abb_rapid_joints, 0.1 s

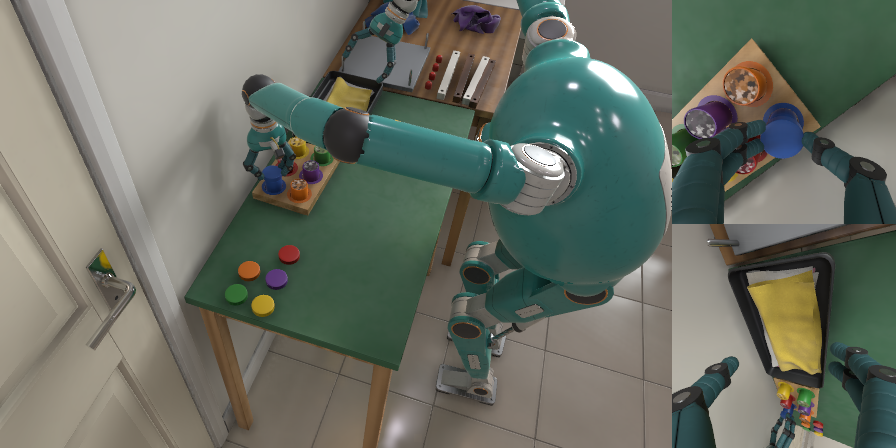R joints 110 98 -85 118 97 -49 -131, 533 -271 137, 40 32 -86, -92 14 -38, 100, tips 0 -59 146, 12 58 147, -12 57 147. L joints 126 45 -109 63 -60 73 81, 635 148 77, -2 -3 -100, 71 70 -3, 38, tips 0 27 144, 12 -27 146, -12 -29 146. Torso joints 389. Base. Camera 181 1010 1009, 21 -62 -76, -94 -33 1
T_ROB_R: MoveAbsJ [109.5,98.1,-84.7,117.8,97.3,-48.9,-131.2], vmax, fine, tool0;
T_ROB_R: g_MoveTo 99.6;
T_ROB_R: Set_thumb [0.0,-59.0,145.8];
T_ROB_R: Set_index [11.5,58.0,146.8];
T_ROB_R: Set_middle [-11.5,57.4,146.8];
T_ROB_L: MoveAbsJ [126.1,45.5,-109.2,63.1,-60.4,72.6,81.0], vmax, fine, tool0;
T_ROB_L: g_MoveTo 38.2;
T_ROB_L: Set_thumb [0.0,27.4,144.3];
T_ROB_L: Set_index [11.5,-27.1,146.2];
T_ROB_L: Set_middle [-11.5,-28.7,146.2];
Set_torso [388.7];
Set_base [0.0,0.0,0.0];

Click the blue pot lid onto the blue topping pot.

T_ROB_R: MoveAbsJ [109.5,98.1,-84.7,117.8,97.3,-49.0,-131.1], vmax, fine, tool0;
T_ROB_R: g_MoveTo 99.7;
T_ROB_R: Set_thumb [0.0,-58.8,145.7];
T_ROB_R: Set_index [11.5,57.5,146.7];
T_ROB_R: Set_middle [-11.5,57.8,146.8];
T_ROB_L: MoveAbsJ [125.6,45.4,-109.2,63.1,-60.6,72.1,81.0], vmax, fine, tool0;
T_ROB_L: g_MoveTo 23.4;
T_ROB_L: Set_thumb [0.0,-3.7,130.3];
T_ROB_L: Set_index [11.5,-0.2,137.1];
T_ROB_L: Set_middle [-11.5,-1.6,137.2];
Set_base [0.1,0.0,0.0];
